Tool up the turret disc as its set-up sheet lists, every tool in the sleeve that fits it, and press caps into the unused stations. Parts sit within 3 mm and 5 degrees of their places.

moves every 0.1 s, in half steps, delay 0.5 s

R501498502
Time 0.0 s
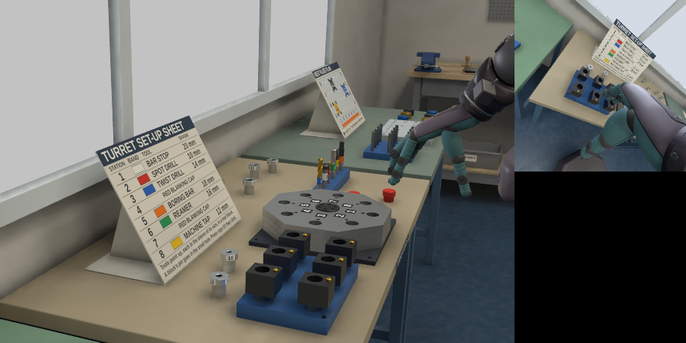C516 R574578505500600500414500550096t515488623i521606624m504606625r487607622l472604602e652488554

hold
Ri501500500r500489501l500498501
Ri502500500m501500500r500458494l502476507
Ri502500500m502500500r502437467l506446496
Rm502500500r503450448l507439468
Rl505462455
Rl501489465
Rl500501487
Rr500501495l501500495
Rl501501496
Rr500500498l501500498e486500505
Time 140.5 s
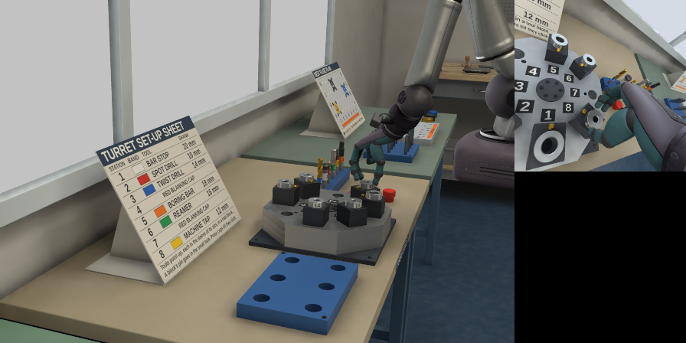C516 R574615643500600500436500577039t515520624i524573625m506574625r490541557l478541551e618481640

R456504644502476500500r500500502
R456504644502476500500l500500501
R456504644500476500500
R458508642500476500500
R462522628500478502500
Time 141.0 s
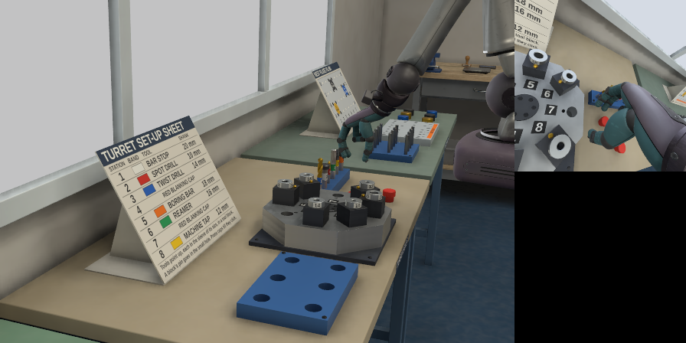C516 R567605661500600499428501569044t515517624i524576625m506576625r490540564l479539558e632476643

R469540608500482502500
R480550571
R489552536
R495536511501498502500
R500520502
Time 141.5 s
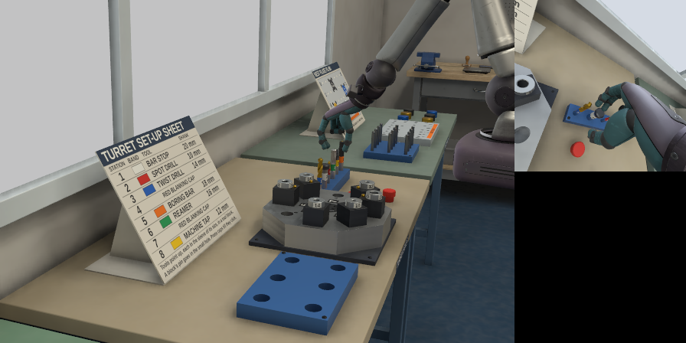C516 R558607689501600500417501556044t515517624i524576625m506576625r490540566l478539560e627480656

hold
hold
hold
hold
hold
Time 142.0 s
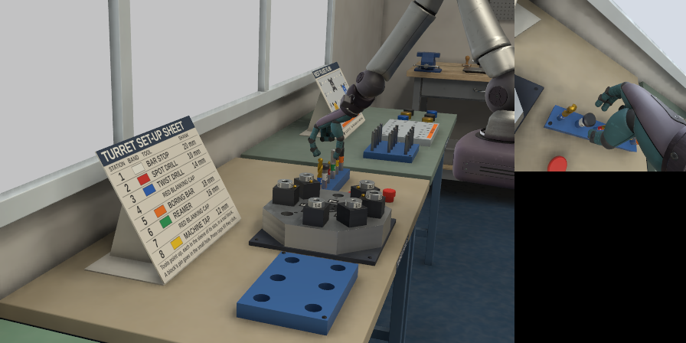C516 R554616701500600500414501550044t515517624i524576625m506576625r490540566l478539560e625489676

R502500499
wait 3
R502514499
R502532500
R502552500
R500562500t500505500i500496500m500495500
R500558500
R502546499t500505500i500496500m500495500
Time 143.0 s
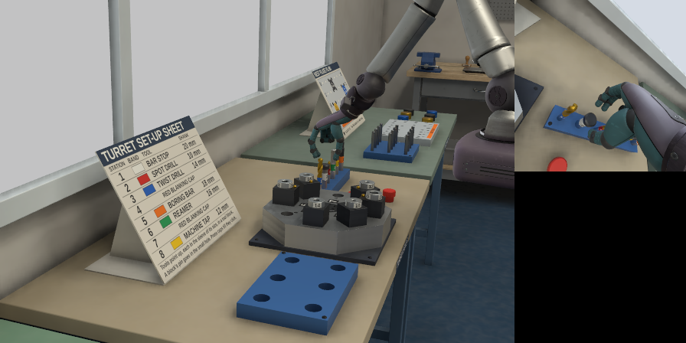C516 R554617701500600500414500550044t515517624i524576625m506576625r490540566l478539560e625490678

R502528499t500504500i500496500m500495500
R502514499t500504500i500496500m500495500
R502506499t500504500i500496500m500495500
R502504500t500504500i500496500m500495500
Rt500504500i500496500m500495500
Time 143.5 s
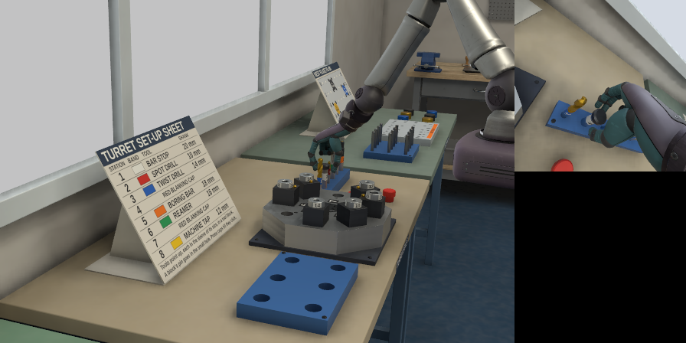C516 R554627701500600500414500550036t515521624i524573625m506572625r490540566l478539560e622497687

R502502500t500504500i500496500m500495500
R502502499t500504500i500496500m500495500
R502502499t500504500i500496500m500495500
Rt500504500i500496500m500497500
Rt500499500i500495500m500500499
